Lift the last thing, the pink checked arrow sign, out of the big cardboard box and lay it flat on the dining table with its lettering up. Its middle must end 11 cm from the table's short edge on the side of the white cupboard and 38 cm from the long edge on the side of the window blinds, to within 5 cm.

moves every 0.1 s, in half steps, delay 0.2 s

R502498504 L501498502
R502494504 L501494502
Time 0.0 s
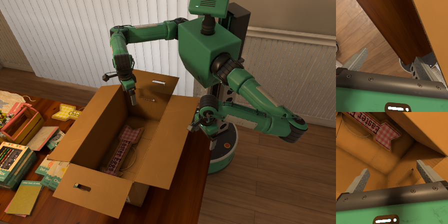C548 R442716474499600501452499588110e425682563 L533729415500600500452500587110e621703410

R501486502e501490497 L502486504e499486498
R501474502e501476497 L500474504e499472498
R502462504e501464497 L500462504e499460498
R500454504e501458497 L501452502e497454499
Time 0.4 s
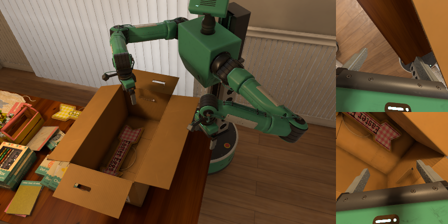C548 R442714474500600501452499588110e425681563 L533728415500600500452500587110e621702410

R500444504e503450496 L501442502e496448497
R501444502e503452496 L501444502e496450497
R502448504e503454496 L502448504e497452499
R502452504e503458496 L502452504e497454499
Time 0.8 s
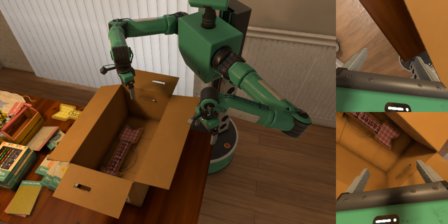C548 R442704475500600501452499588110e425672563 L533717415500600500452500587110e621693410

R500460504e501462497 L502460504e499458498
R501460502e501462497 L500460504e497460499
R501458502e501458497 L499456503e497456499
R501450502e503454496 L501450502e497450499
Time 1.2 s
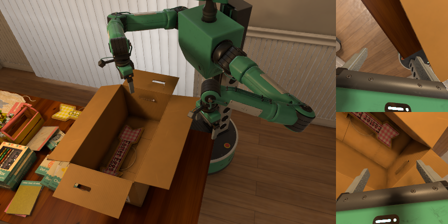C548 R442695475500600501452499588110e425663563 L533709415500600500452500587110e621684410

R500454504e501458497 L502456504e500454500
R502454504e501458497 L502454504e499454498
R502454504e501456497 L501452502e499452498
R502452504e501454497 L501450502e499450498
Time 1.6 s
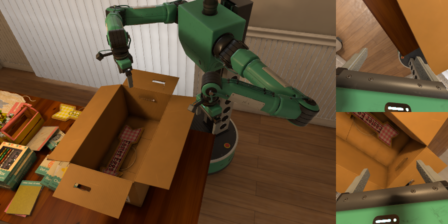C548 R442686474500600501452499588110e425654563 L533699415500600500452500587110e621675410

R500452504e501456497 L500452504e497450499
R500454504e501456497 L500454504e499452498
R502460504e501460497 L502458504e500454500
R501470502e501468497 L502468504e503460501
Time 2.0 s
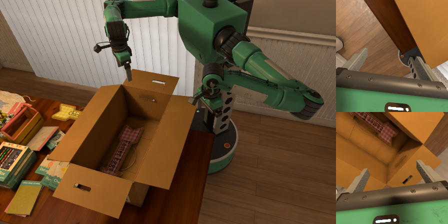C548 R442676475500600501452499588110e425644563 L533690415500600500452500587110e621665410

R501482502e501482497 L502482504
hold
hold
hold
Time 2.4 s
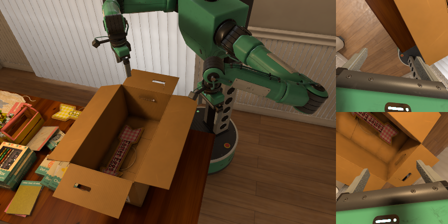C548 R442671474500600501452499588110e425637563 L534685415500600500452500587110e621657410

hold
hold
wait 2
L499498503
L499500503500498500500
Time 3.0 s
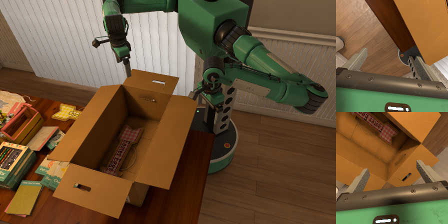C548 R442671474500600501452499588110e425637563 L533684415500600500452500587110e621657410

hold
L499502503498496501500
L499502503498496501500
L499502503499494503500
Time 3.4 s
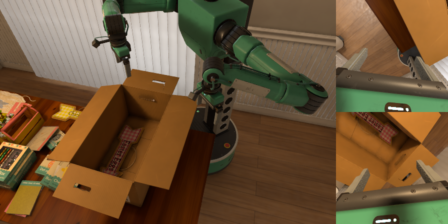C548 R442671474500600501452499588110e425637563 L533685415500600500451500587110e621657410

Re502502495 L499502503501494502500e497510499
L499504503501494502500e497512499
L497504504498494501500e495508498
L497508506500494500500e496502497
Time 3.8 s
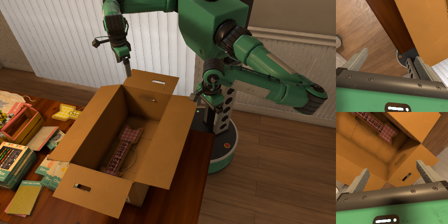C548 R442671474500600501452499588110e425637563 L533686415499600500447499585110e622659410

L496506505499492503500e497504499
L496508505499492503500
L494508506499492503500e495508498
L492508507501492502500e494512497
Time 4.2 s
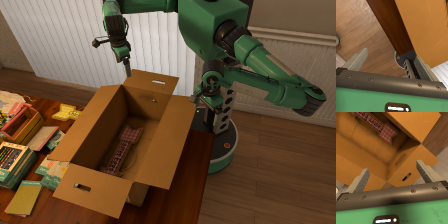C548 R442671474500600501452499588110e425638563 L532688415498600500443499582110e621660410

L491508505501490502500e494510497
L489510506499490503500e489506497
L489512509499492503500e491512496
L489508509500492504500e492508498
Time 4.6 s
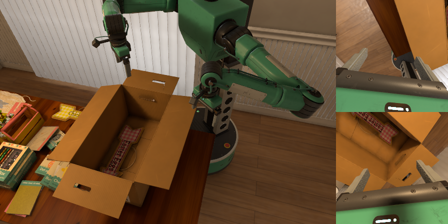C548 R442671474500600501452499588110e425637563 L530690415497600500438498579110e620663410

L486508508500490504500e494506497
L486510508499490503500e488508495
L482510510499490503500e484508493
L482510512500492504500e485506494
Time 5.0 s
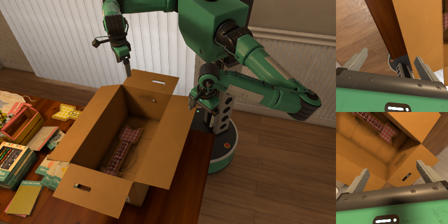C548 R442671474500600501452499588110e425637563 L527693417494600499433496574110e618665409

L482510512500492504500e488506495
L482508512499492503500e480506493
L480508513499490503500
L478508514497492504500e477508492
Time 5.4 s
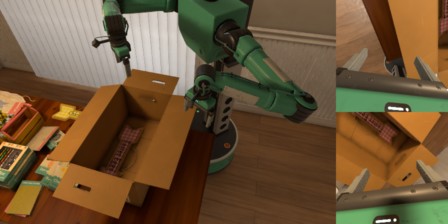C548 R442671474500600501452499588110e425637563 L522695418492600499428495570110e616667408

L476506515497492504500e479508491
L475506516497492504500e472508490
L476506515497492504500e475506491
L475504516497494504500e472502490
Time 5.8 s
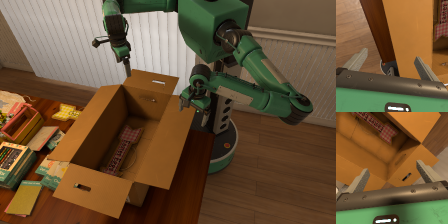C548 R442671474500600501452499588110e425637563 L517697421490599497424494565110e611668406

L475502516497494504500e474500489
L474500515496492505500e474498489
L475500514495492503500e474494489
L478500514495494503500e470492491
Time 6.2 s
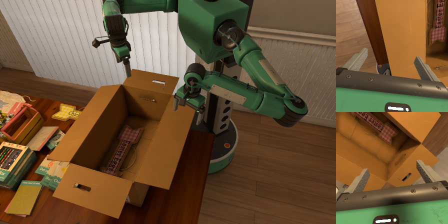C548 R442671474500600501452499588110e425637563 L512699423488599495422494562110e606668404

L478498514495494503500e472490490
L478498514495494503500e472486490
L479496512493494504500e473484492
L480496509493492504500e477482492
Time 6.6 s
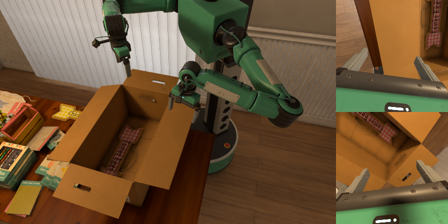C548 R442671474500600501452499588110e425637563 L506699426486599490419495558110e601666402

L484496509493492504500e478480494
L485494506492494502500e480476493
L485494506492494502500e480476493
L487492505492492502500e480474493
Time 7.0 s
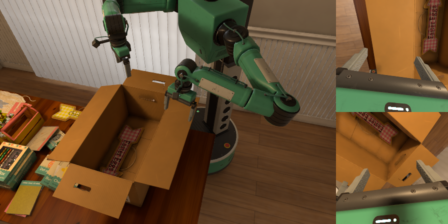C548 R442671474500600501452499588110e425637563 L502699427485597484416496554110e596662401

L490492503490492503500e481474495
L491490500490492503500e484474495
Re501500497 L493492499490492503500e487472498
L494492497492492502500e490470499
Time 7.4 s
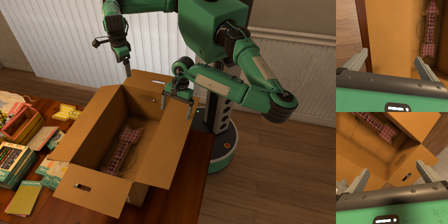C548 R442671474500600501452499588110e425638563 L500697427484596477413498550110e592657400

L495492496492494502500e488474500
L497490495492492502500e493470499
L500490496490492503500e491472500
L501490493490492503500e492472502
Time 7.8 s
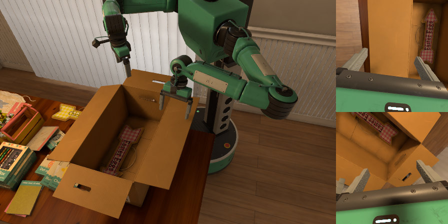C548 R442671474500600501452499588110e425638563 L498696426484594470411499545110e590651399

L501490493492492502500e498470501
L501490493492492502500e498472501
L502490492492494502500e496478502
L502490492493494504500e499480503
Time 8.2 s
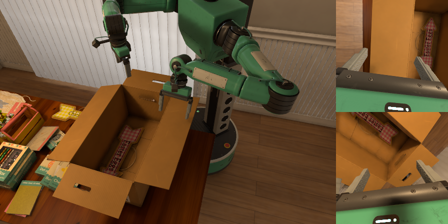C548 R442671474500600501452499588110e425638563 L498695423484592463408500539110e589644400

L505492493493494504500e502478504
L505492493495494503500e502480504
L505490493494494501500e499480503
L503490494494494501500e496484502
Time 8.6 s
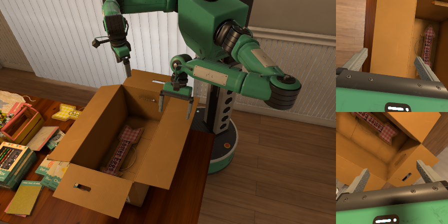C548 R442671474500600501452499588110e425637563 L499693421484589458406500535110e589640400

L504492495496494502500e499486503
L504494495496496502500e499488503
L504494495496496502500e499488503
L504496498e499488503
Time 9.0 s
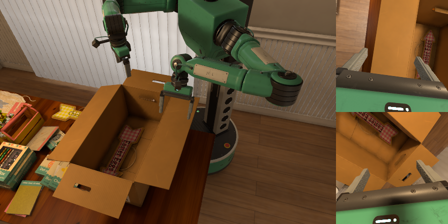C548 R442671474500600501452499588110e425637563 L499692419485588455405500531110e590636401

L502496499498498501500e498494501
L502494499498498501500e496494502
Le496500500
hold
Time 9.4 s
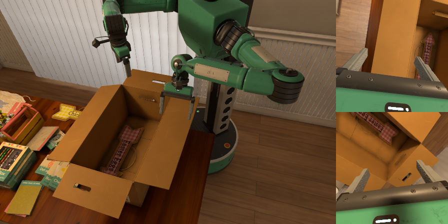C548 R442671474500600501452499588110e425637563 L500691418485587453405500530110e590634401

hold
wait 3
L503496505
hold
L501496506
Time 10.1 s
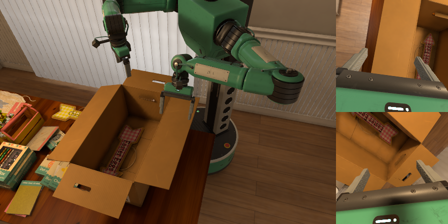C548 R442671474500600501452499588110e425637563 L500691418485587453404500529110e590634401

hold
hold
R492498523e493490520 L477504508499500498490
R480498543e486474544 L451512515
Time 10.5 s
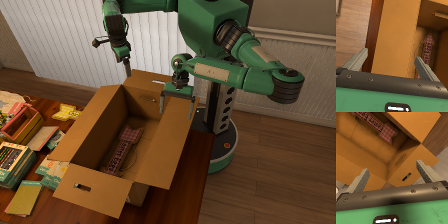C548 R442671474500600501452499588110e425637563 L500691418485587453404500529110e590634401

R466498562 L422520525
R462498571 L408526528498502501500e388470505
R464498572 L401532527e382476510
R469498568 L400536526e381488516
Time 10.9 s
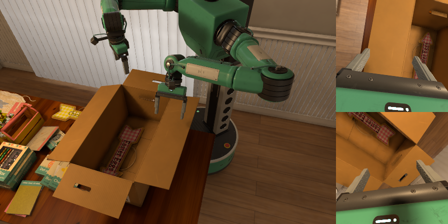C548 R440671479499600501452499588110e422634571 L493693420486587452404500529100e578630401

R473498558 L403542524e384502518
R477498549 L406550524e389510522
R481498540 L414562522501502502500e397520525
R486500533 L421572518
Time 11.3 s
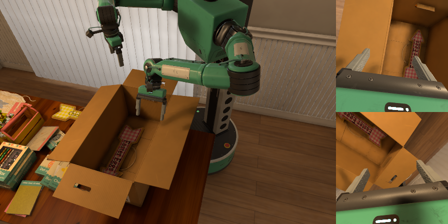C548 R431671495500600501452499588110e417635584 L470702425486586452405501530100e554627404

R495498519 L434584513
R499498507 L448594510
L462602505e441560517
R503498501 L469604501e446558518
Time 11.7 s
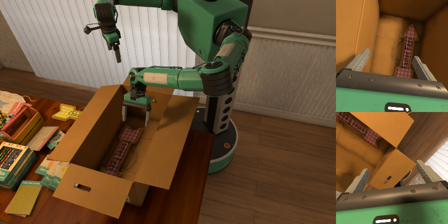C548 R428671501500600501452499588110e416636590 L453717429485587452405500531100e534633408

L470606503e448560522
L467604507499498503500e447566527
L462602510e446572530
Re500498500 L454596512e443572538
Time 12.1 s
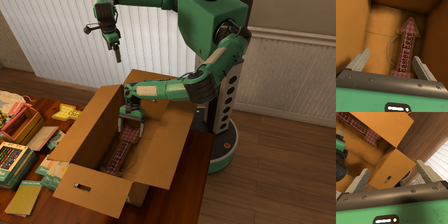C548 R428671501500600501452499588110e416636590 L445739430485587453405500531100e523645412

L450588514500500500500e443566545
L451580515
L458566512500498500500
L471560509
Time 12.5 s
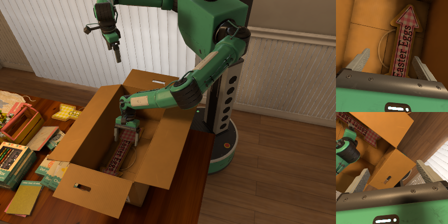C548 R428671501500600501452499588110e416635591 L436760432485587452405500530100e511659420

L481548506
L490536503
L496518502
hold
